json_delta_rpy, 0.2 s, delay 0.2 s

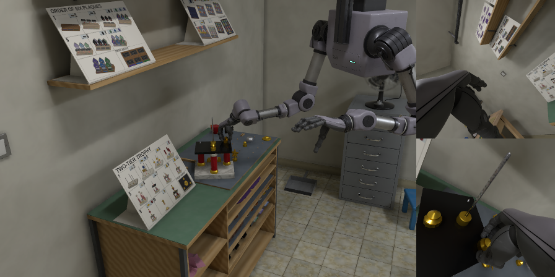R 499 -378 180, -1 0 -100, 46 -89 -1, 26, tips 14 26 125, 22 67 125, 5 67 125, -11 40 61, -27 37 56. L 420 286 427, 75 4 -65, -65 20 -73, 96, tips 15 12 123, 26 -105 124, 5 -106 125, -16 -106 122, -40 -102 103. Base. Camera 1111 1415 975, -25 -89 -38, -96 29 -4

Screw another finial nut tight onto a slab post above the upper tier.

{"right": {"position": {"x": -1.0, "y": 1.0, "z": -0.1}, "rotation": {"roll": 0.0, "pitch": -0.1, "yaw": 24.0}, "little": {"little_x": 0.0, "little_y": 0.0, "little_z": 0.9}}}
